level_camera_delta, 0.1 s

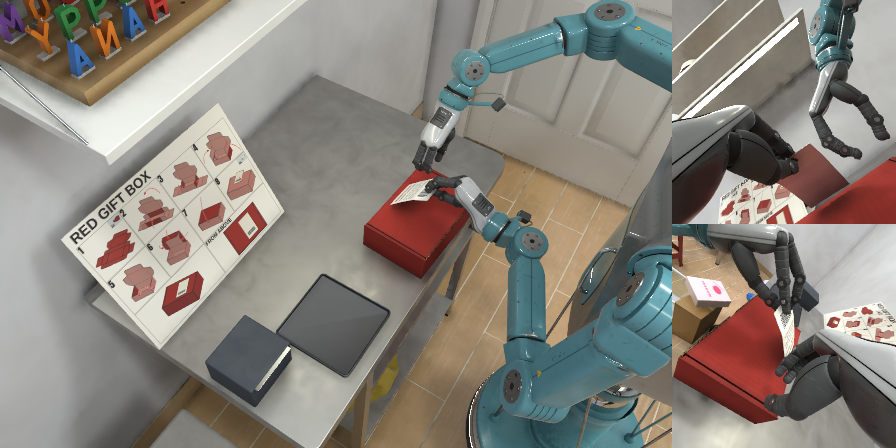R 219 999 933, -1 100 0, -68 0 -73, 28, tips 15 26 124, 21 68 125, 4 68 125. L 207 961 822, -68 47 57, 39 88 -27, 0, tips 15 -40 124, 22 -50 126, 4 -52 125. Base. Camera 1116, 0 80 60, 100 0 0

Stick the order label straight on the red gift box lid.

R500500499500500500499t500500500i500500500m500500500 L500507500500501500500t502491497i499507498m500503499 B500500500
